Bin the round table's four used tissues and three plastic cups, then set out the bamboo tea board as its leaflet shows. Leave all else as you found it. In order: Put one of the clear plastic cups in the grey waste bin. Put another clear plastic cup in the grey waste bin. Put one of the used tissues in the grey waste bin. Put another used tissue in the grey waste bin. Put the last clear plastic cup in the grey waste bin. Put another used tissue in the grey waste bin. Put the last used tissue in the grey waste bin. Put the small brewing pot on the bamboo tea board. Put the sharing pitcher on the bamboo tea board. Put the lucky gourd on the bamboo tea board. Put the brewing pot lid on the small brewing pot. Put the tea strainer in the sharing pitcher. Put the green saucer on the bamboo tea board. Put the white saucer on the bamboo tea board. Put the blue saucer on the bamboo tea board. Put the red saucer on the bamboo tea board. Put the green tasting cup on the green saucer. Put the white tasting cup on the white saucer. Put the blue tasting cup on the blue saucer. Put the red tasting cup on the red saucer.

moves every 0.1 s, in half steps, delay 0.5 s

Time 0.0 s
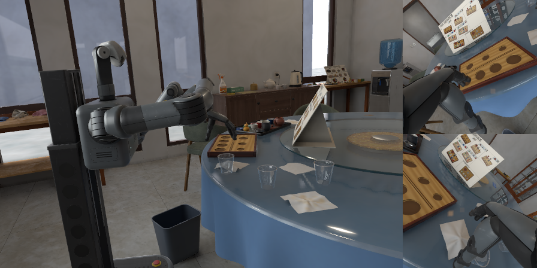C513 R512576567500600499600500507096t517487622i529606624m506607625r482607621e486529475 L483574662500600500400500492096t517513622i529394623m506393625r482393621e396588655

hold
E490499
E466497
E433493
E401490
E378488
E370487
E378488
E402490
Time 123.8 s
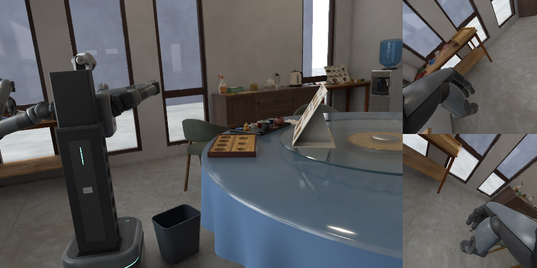C513 R330573786500600500508500600039t517519623i526575624m506575625r487540567e419527743 L187551738500600500519500402022t517472623i525434625m506434624r487460567e207563652

B573494420
B574494420
B573494422
B575493420
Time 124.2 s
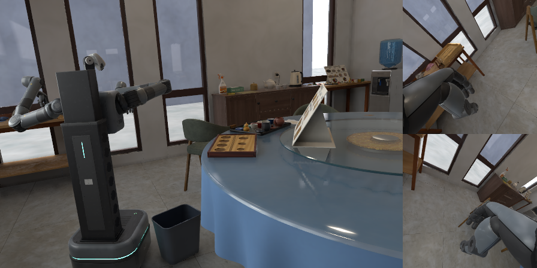C513 R362573814500600500530500595039t517519623i526575624m506575625r487540567e438527751 L211551800500600499496500400022t517472623i525434625m506434624r487460567e212563711

B575493419
B575493421
B574494423
B574494423
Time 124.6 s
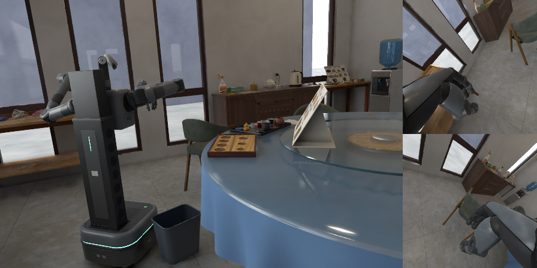C513 R402573834500600500553500585039t517519623i526575624m506575625r487540567e461527754 L253551858500600499471500404022t517472623i525434625m506434624r487460567e232563772

B572494424
B572494425
B572494426
B571495427
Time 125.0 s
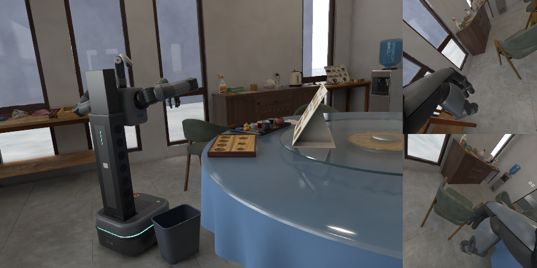C513 R448573843500600500573500568039t517519623i526575624m506575625r487540567e485527751 L310550905500600499447500415022t517472623i525434625m506434624r487460567e267563828

B570495429
B567495432
B565496433
B563496435
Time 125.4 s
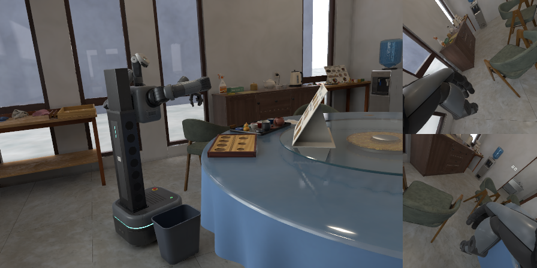C513 R487573842500600500586500551039t517519623i526575624m506575625r487540567e500527745 L366550932500600499430500428022t517472623i525434625m506434624r487460567e301563861

B562496436
B560496438
B558497442
L496498498 B555497445
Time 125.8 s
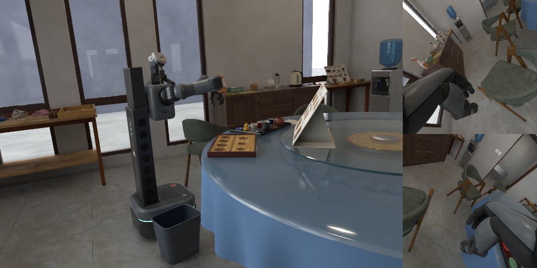C513 R533573830500600500596500527039t517519623i526575624m506575625r487540567e523527731 L439551948500600499414499449022t517472623i525434625m506434624r487460567e365563899

B551498448
B549498450
L499498499 B546498453
R500500500 B542498456
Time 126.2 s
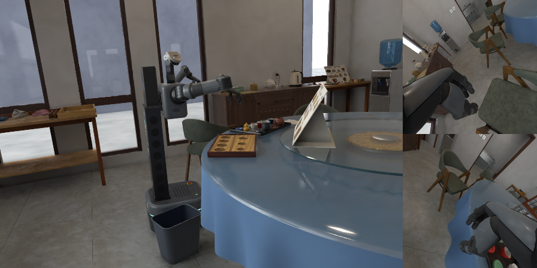C513 R566573812500600500600500507039t517519623i526575624m506575625r487540567e536527718 L498550947500600500406500467022t517472623i525434625m506434624r487460567e416563914

B539499460
B536499464
B533499467
B530499470
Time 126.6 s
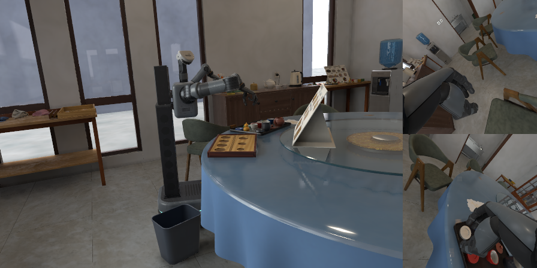C513 R590573793500600500599500490039t517519623i526575624m506575625r487540567e544527705 L545550937500600500401500483022t517472623i525434625m506434624r487460567e458563918

B526500475
R497498500 L497498500 B521500479
B518500482
R498498503 L495500504 B514500484
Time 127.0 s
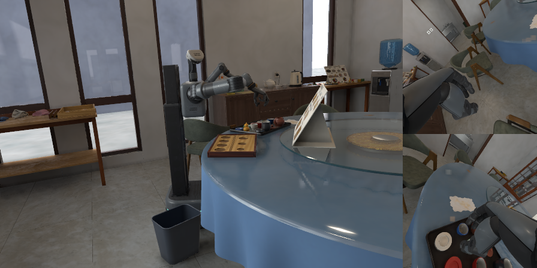C513 R603573778500600500598500479039t517519623i526575624m506575625r487540567e548527697 L575550926500600500400500494022t517472623i525434625m506434624r487460567e483563917

B511500488
B506500492
hold
L496498500
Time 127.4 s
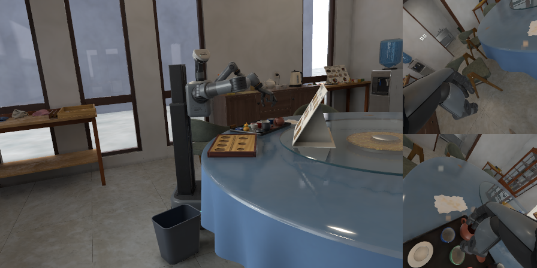C513 R613573766500600500596500471039t517519623i526575624m506575625r487540567e552527688 L597550916500600500400500503022t517472623i525434625m506434624r487460567e509563914

hold
hold
hold
hold
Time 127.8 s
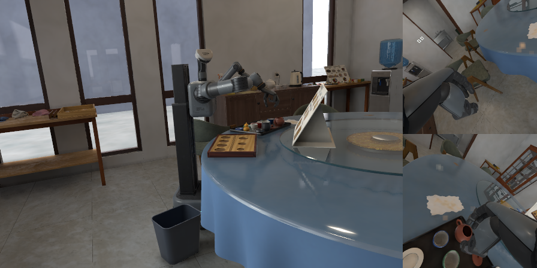C513 R616573763500600500595500469039t517519623i526575624m506575625r487540567e553527686 L603550913499600500400499505022t517472623i525434625m506434624r487460567e514563913

hold
hold
hold
R522506506500494500500
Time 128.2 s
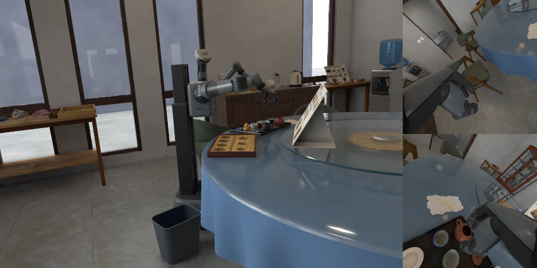C513 R616573762500600500595500469039t517519623i526575624m506575625r487540567e553527686 L603550913500600500400500505022t517472623i525434625m506434624r487460567e514564913

R546516514500488500500
R567530520500478500500
R580542525500468500500
R593552528501462498500
R601560531501458498500e531532542
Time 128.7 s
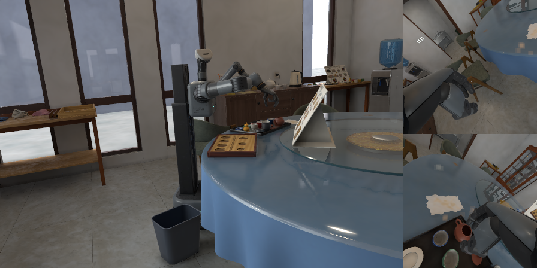C513 R615573762500600500595500469039t517519623i526575624m506575625r487540567e552527686 L603550913500600500400500505022t517472623i525434625m506434624r487460567e515564913

R596562528500458500500e531528549
R585558526501462498500e529532545
R569554521501472498500e524530545
R555546517501482498500
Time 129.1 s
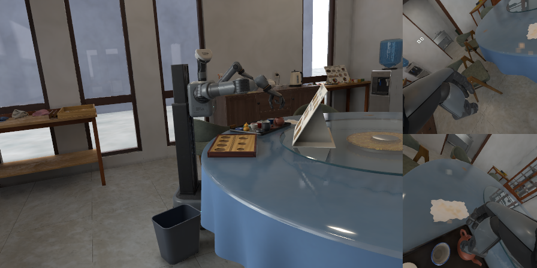C513 R629579766500600499599500484039t517519623i526575624m506575625r487540567e557531691 L603550913500600500400500505022t517472623i525434625m506434624r487460567e515564913

R541536513501490498500
R529526510
R516514505501498498500
hold
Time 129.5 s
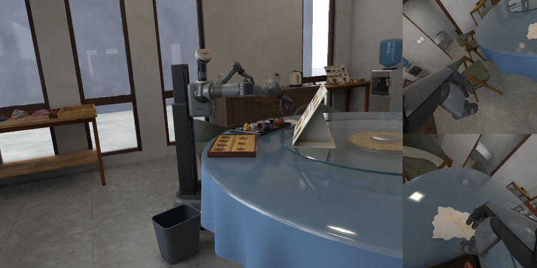C513 R651593773499600499599501517039t517519623i526575624m506575625r487540567e565539704 L603550913500600500400500505022t517472623i525434625m506434624r487460567e515564913

hold
hold
hold
hold
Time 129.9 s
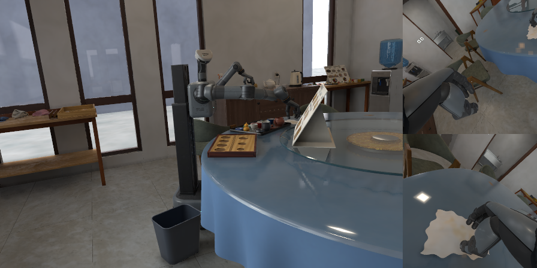C513 R659600776499600500597501523039t517519623i526575624m506575625r487540567e567543710 L603550913500600500400500505022t517472623i525434625m506434624r487460567e515564913

hold
R502498501
hold
hold
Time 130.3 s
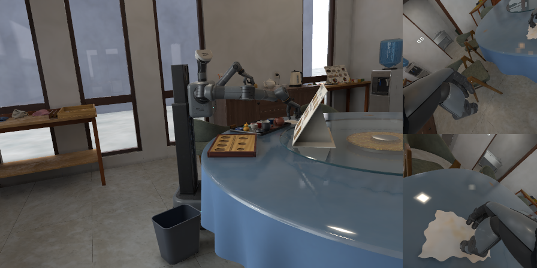C513 R660600776500600500597500524039t517519623i526575624m506575625r487540567e567543710 L603550913500600500400500505022t517472623i525434625m506434624r487460567e515564913

hold
R499506502
R496520507
R494528506
R495526504
R499520502
R500512500
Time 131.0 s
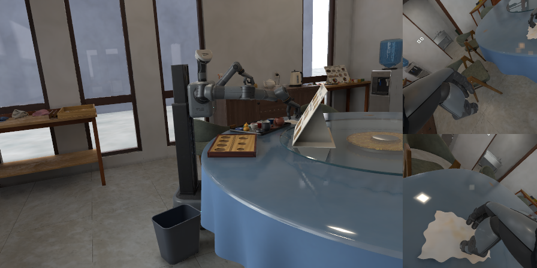C513 R660600776500600500597500524039t517519623i526575624m506575625r487540567e568543710 L603550913500600500400500505022t517472623i525434625m506434624r487460567e515564913

Rt500505500i500496500m500495500
hold
Ri500496500m500495500
Rt500505500i500496500m500495500
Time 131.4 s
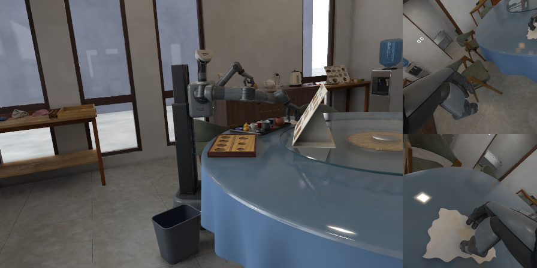C513 R659606778500600500597500524039t517519623i526575624m506575625r487540567e568546711 L603550913500600500400500505022t517472623i525434625m506434624r487460567e515564913

Rm500496500
Rt500505500i500496500m500495500
R501506498t500505500i500496500m500495500
Rt500506500m500495500
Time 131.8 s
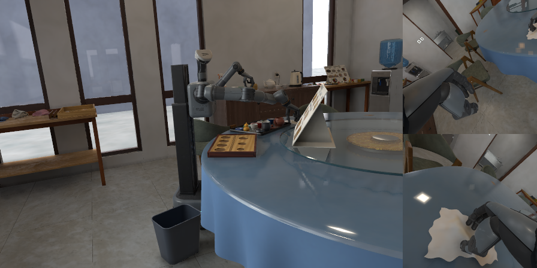C513 R659606778500600500597500524034t517521623i526571624m506570624r487540567e568546711 L603550913500600500400500505022t517472623i525434625m506434624r487460567e515564913

Rt500506500i500496500m500495500
Rt500506499i500496500m500495500
Rt501507499i500496500m500495500
Rt501506500i500496500m500495500
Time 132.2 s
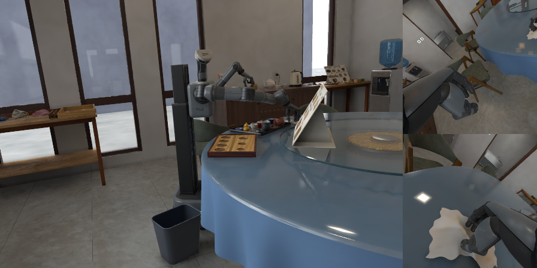C513 R659606778500600500597500524026t516523624i525567624m506565624r487540567e568546711 L603550913500600500400500505022t517472623i525434625m506434624r487460567e515564913

R501504498i500496500m500495500
Rt500505500i500496500m500495500
R501506498t500506500i500496500m500495500
Rt500507500i500496500m500495500
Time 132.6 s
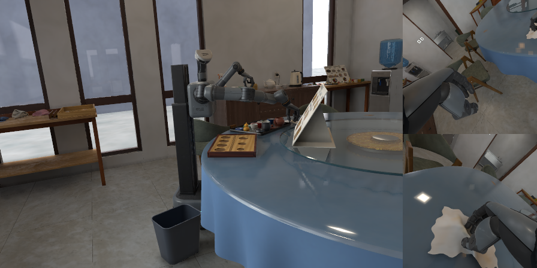C513 R659606778500600500597500524016t516527624i525562624m506558624r487540567e568546711 L603550913500600500400500505022t517472623i525434625m506434624r487460567e515564913

Rt500507500i500496500m500496500
Rt500508499i500495500
Rt501508499i500495500
Rt501509499i499494499
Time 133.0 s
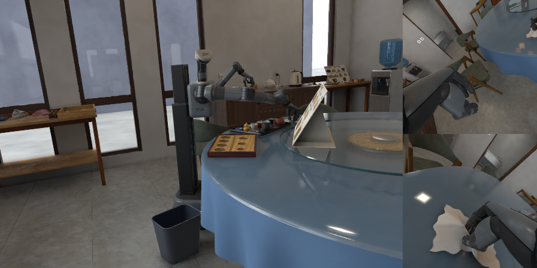C513 R659606778500600500597500524006t517532624i524557624m506552625r487540567e568546711 L603550913500600500400500505022t517472623i525434625m506434624r487460567e515564913

Rt501512496m500495497
Rt504529488i499487494m500487492r500500498
Rt506542478i498479490m500480487r500500497
R501506498t507545475i498477489m500479486r500500497
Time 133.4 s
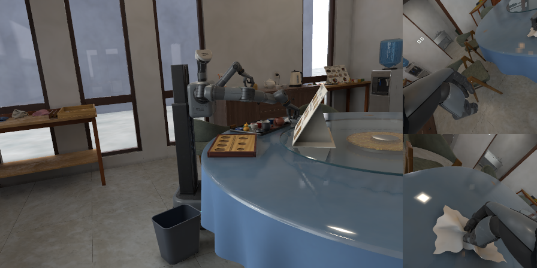C513 R659606778500600500597500524000t516536625i524553625m506549625r487540567e568546711 L603550913500600500400500505022t517472623i525434625m506434624r487460567e515564913

Rt507544475r500500497
Rr500500497
Rr500500497
Rr500500497
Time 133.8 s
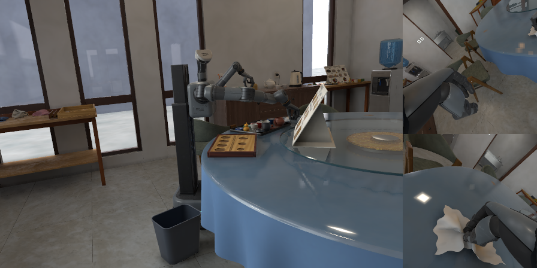C513 R659606778500600500597500524000t516538625i524551625m506549625r487540566e568546711 L603550913500600500400500505022t517472623i525434625m506434624r487460567e515564913

Rr500500497
R500492496
R501470494r500501498
R500438493499502497500
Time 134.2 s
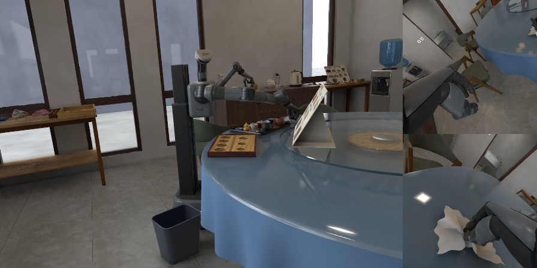C513 R659606778500600500597500524000t516539624i524551625m506548625r487540562e568546711 L603550913500600500400500505022t517472623i525434625m506434624r487460567e515564913

R494414491499506497500r500501499e498454485
R486402489499512497500r500501499e494448482
R478396489498518496500r500501499e493444484
R470406489499528495500r500501499
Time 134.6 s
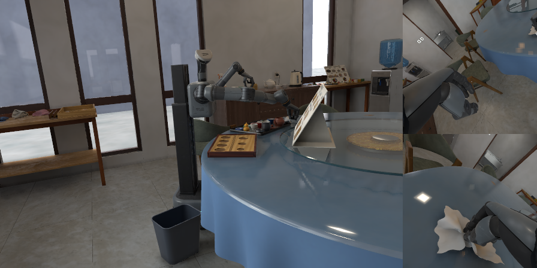C513 R659604777500600500597500524000t516539624i524551625m506549625r487540558e567545710 L603550913500600500400500505022t517472623i525434625m506434624r487460567e515564913

R457420486500540493500
R449436476502546492500i498478488
R443456463506548494500
R444474454508548498500
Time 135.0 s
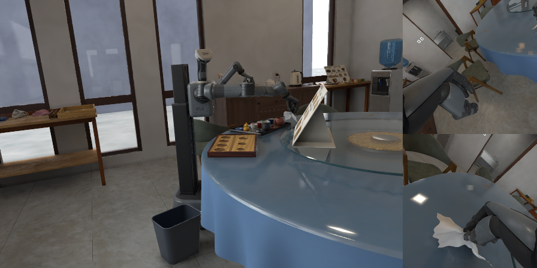C513 R657585775502600499599498517000t516539624i524551625m506548625r487542557e566534706 L603550913500600500400500505022t517472623i525434625m506434624r487460567e514563913

R450488451510548503500e482484472
R460494457505546508500e492486490
R472496469499544513500e504488512
R484500481496532514500
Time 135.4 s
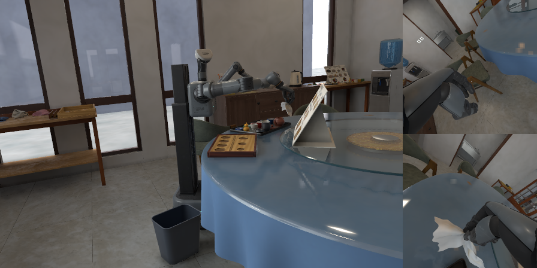C513 R648569771508600499599492487000t516540624i524551625m506548625r486543556e562528700 L603550913500600500400500505022t517472623i525434625m506434624r487460567e515564913

R494502491498516508500
hold
R500500500499500502500
R500500500
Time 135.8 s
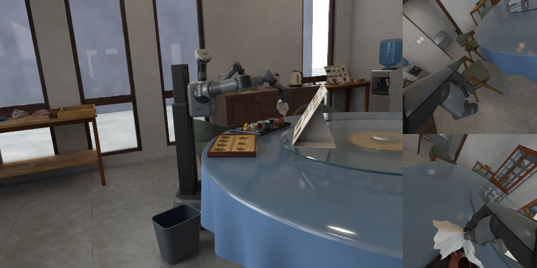C513 R638566761505600502589496454000t517541624i524552625m506548625r486543556e560525697 L603550912500600500400500505022t517472623i525434625m506434624r487460567e515564913

hold
hold
hold
R499502497
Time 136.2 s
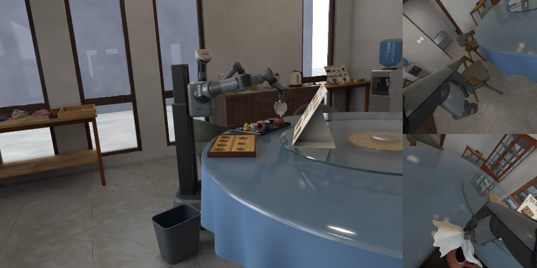C513 R636566759501600500583500444000t517541624i524552625m506548625r486543556e561524699 L603550913500600500400500505022t517472623i525434625m506434624r487460567e515564913

hold
hold
hold
hold
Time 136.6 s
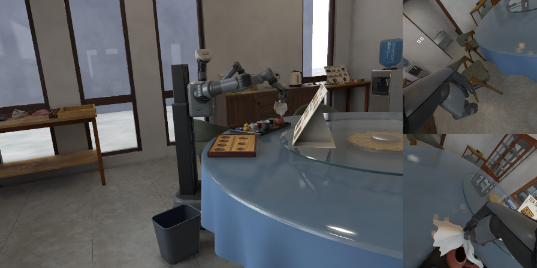C513 R636566760500600500583500445000t517541624i524552625m506548625r486543556e561524699 L603550913500600500400500505022t517472623i525434625m506434624r487460567e515564913

hold
hold
hold
hold
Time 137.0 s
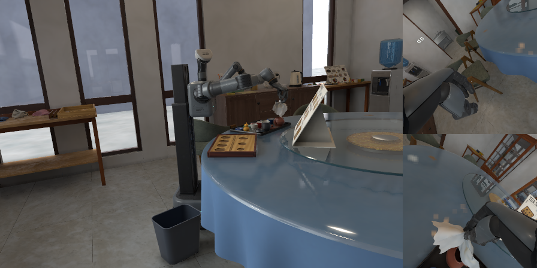C513 R636567759500600500583500445000t517541624i524552625m506548625r486543556e561525698 L603550913500600500400500505022t517472623i525434625m506434624r487460567e515564913

hold
hold
hold
hold
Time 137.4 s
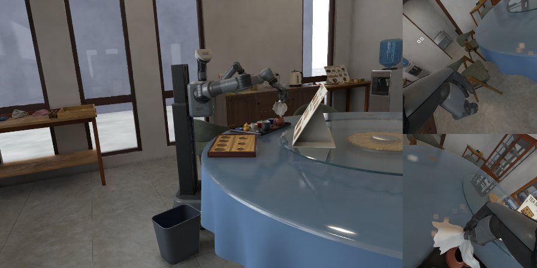C513 R636567759500600500583500445000t517541624i524552625m506548625r486543556e561525699 L603550913500600500400500505022t517472623i525434625m506434624r487460567e515564913

hold
hold
hold
hold
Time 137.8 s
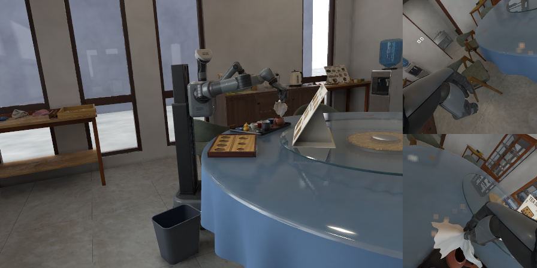C513 R636567759500600500583500445000t516541624i524552625m506548625r486543556e561525699 L603550913500600500400500505022t517472623i525434625m506434624r487460567e515564913

hold
B495500498
B484500493
B468500485
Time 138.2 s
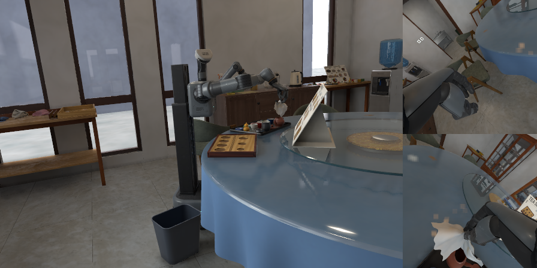C513 R636567759500600500583500445000t517541624i524552625m506548625r486543556e561525699 L603550913500600500400500505022t517472623i525434625m506434624r487460567e515564913

B455501479
L491494499 B447501475
B445501475
B447501477
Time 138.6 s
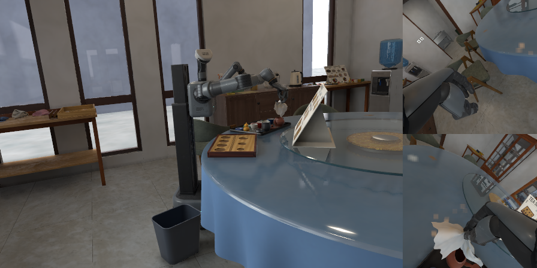C513 R635567759500600500583500444000t517541624i524552625m506548625r486543556e557525699 L602551912499600500400499506022t517472623i525434625m506434624r487460567e513564913

B455501480
B468501486
L503502499 B483500493
hold
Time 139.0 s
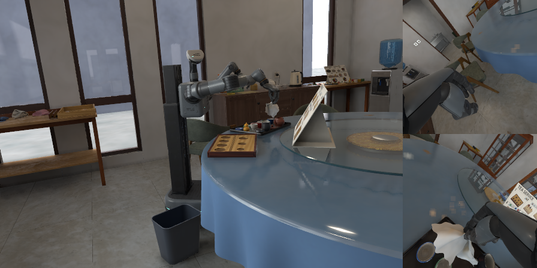C513 R612566754500600500579500439000t516541624i524552625m506548625r486543556e530525698 L589550909500600500401500512022t517472623i525434625m506434624r487460567e500563916

L507504499
hold
hold
hold
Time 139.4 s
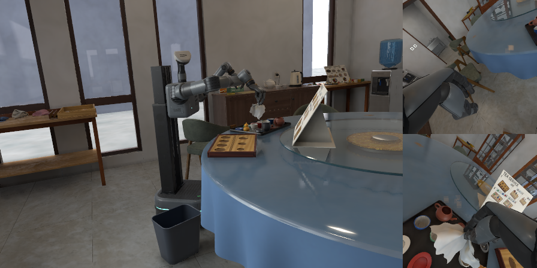C513 R592566750501600500576499435000t516541624i524552625m506548625r486543556e510525699 L578550906500600500402500517022t517472623i525434625m506434624r487460567e491564918

hold
hold
hold
hold
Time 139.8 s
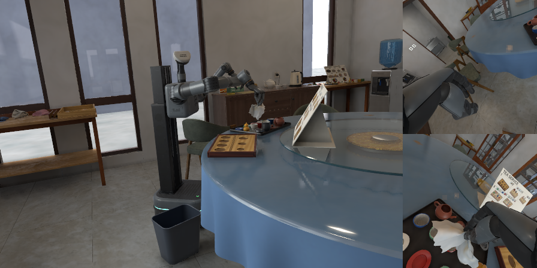C513 R593567750500600500576500435000t516541624i524552625m506548625r486543556e511525699 L579551906499600500402500517022t517472623i525434625m506434624r487460567e491564918

hold
hold
hold
R487504485
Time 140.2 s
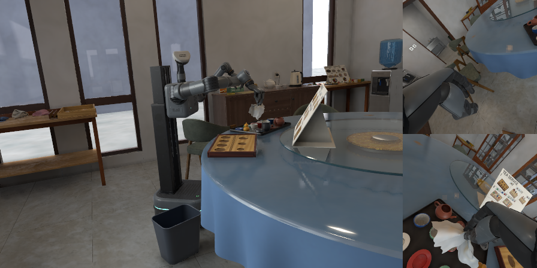C513 R593567750500600500576500435000t516541624i524552625m506548625r486543556e511525699 L579550907500600500401500517022t517472623i525434625m506434624r487460567e491564918

R473508468503498499500
R460508449504498495500
R449508433506498496500
R440504418507496494500e409498424
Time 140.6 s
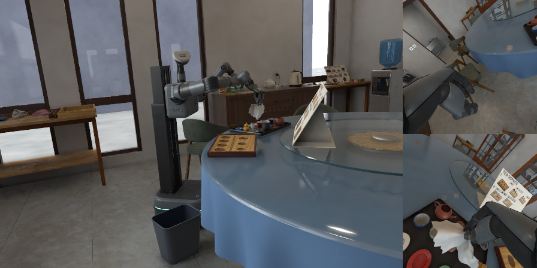C513 R593567750500600500576500435000t516541624i524552625m506548625r486543556e511525699 L579550907500600500401500517022t517472623i525434625m506434624r487460567e491564918

R432502403507494494500
R424500395509494495500
R422500390510496493500
R421500388510496493500
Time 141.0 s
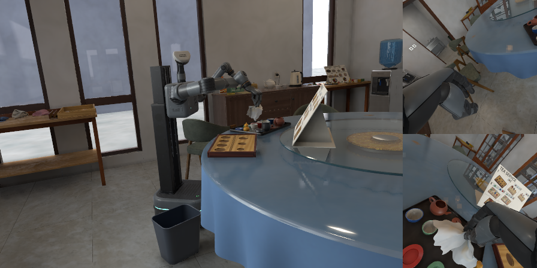C513 R585568740502600502577500436000t516541624i524552625m506548625r486543556e501526688 L578550907500600500402500517022t517472623i525434625m506434624r487460567e491564918

R419500389509496495500
R418500390507496494500
R416500390506496496500
R415500391508498497500
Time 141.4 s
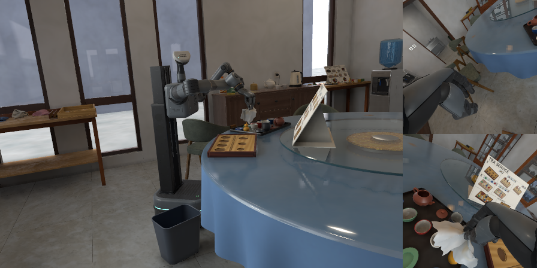C513 R571569722507599508579500439000t516541624i524552625m506548625r486543556e481526676 L578550906500600500402500517022t517472623i525434625m506434624r487460567e491564918

R416500394508498497500e386468554
R416500394505498498500
R414502395504498500500
R410506398506500501500
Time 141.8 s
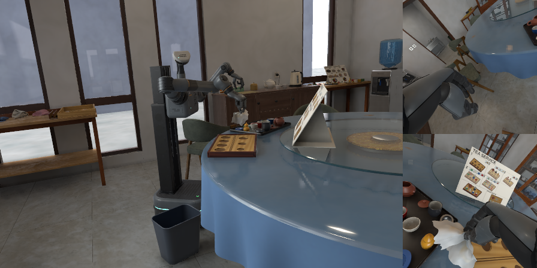C513 R551569695511598515581500442000t516541624i524552625m506548625r486543556e437517674 L578550906500600500402500517022t517472623i525434625m506434624r487460567e491564918

R408506397505500502500
R409506401e461508528
R408512408503500503500e469514521
R407524420505500504500
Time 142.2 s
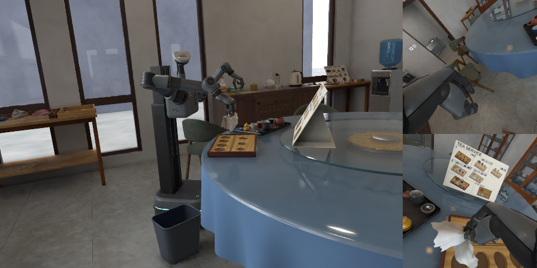C513 R533569672513597520582501443000t516541624i524552625m506548625r486543556e416511686 L578550907500600500402500517022t517472623i525434625m506434624r487460567e491564918

R406538436502502505500
R409554454499502506500
R411566473499504506500
R421574491500506504500
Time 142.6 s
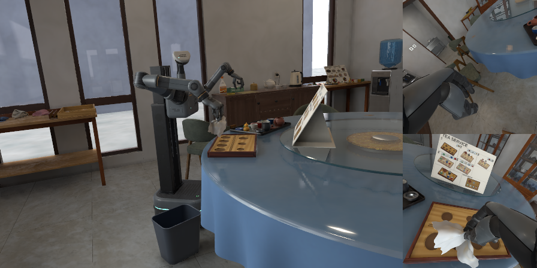C513 R512571650513596524582503443000t516541624i524552625m506548625r486543556e406512694 L578550907500600500402500517022t517472623i525434625m506434624r487460567e491564918

R432576504498504504500e501464522
R435584517498504505500e526436516
R434596529497506507500e529444509
R435606541498508505500e522470501
